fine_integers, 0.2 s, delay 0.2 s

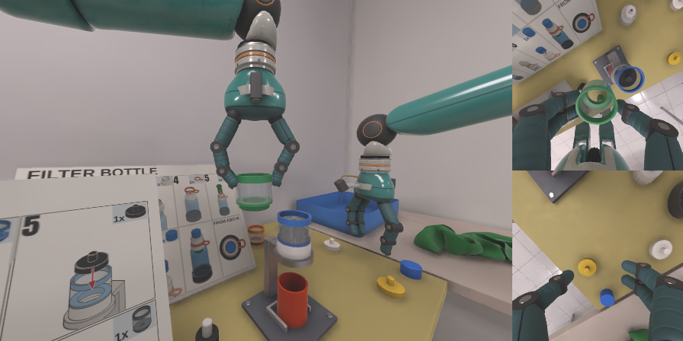R 533 -316 107, 0 1 -100, 100 -8 0, 68, tips 0 -43 145, 12 42 146, -12 42 146. L 452 -44 255, 0 0 -100, -9 -100 0, 47, tips 0 32 145, 12 -32 146, -12 -32 146. Base. Camera 196 -12 281, 99 -13 -7, -13 -99 0
53289,-31633,10692,-23049,-21278,-90,6788,0,-4297,14540,1151,4201,14620,-1152,4203,14608,45163,-4412,25517,-31348,1487,-28,4703,0,3219,14494,1152,-3198,14637,-1151,-3191,14624,0,0,0

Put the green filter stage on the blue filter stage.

53291,-31631,10688,-23047,-21276,-100,6823,0,-4294,14546,1151,4175,14622,-1151,4213,14606,41827,-10524,24989,-31379,1494,-38,3251,0,836,13735,1151,-1288,14158,-1151,-1377,14148,-6,14,0
